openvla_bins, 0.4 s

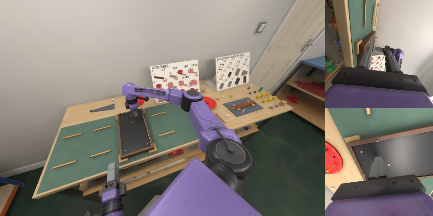R -183 45 743, -1 71 71, 33 67 -67, 0. L -217 270 484, -30 -61 73, -3 -76 -65, 40. Base. Head -43 45. Camera 624, 0 -71 -71

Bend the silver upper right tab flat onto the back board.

166 128 142 129 129 127 0 128 128 128 128 128 128 109 128 128 128 128 128
